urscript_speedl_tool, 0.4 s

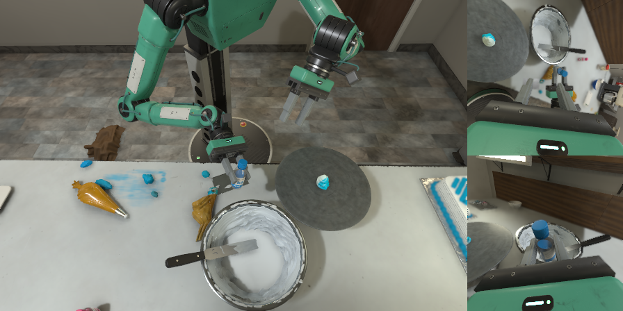R 2 609 334, 38 16 -91, -85 -34 -41, 33. L 140 485 436, -38 79 -48, -79 -55 -26, 50. Camera 843, -2 83 56, 100 3 0

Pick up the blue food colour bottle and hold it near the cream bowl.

speedl(in_tool([0.069, -0.080, -0.004, 0.17, 0.07, -0.14]), a=5) # right
rq_move(193) # right
speedl(in_tool([-0.011, 0.088, 0.122, 0.32, -0.17, 0.53]), a=5) # left
rq_move(139) # left
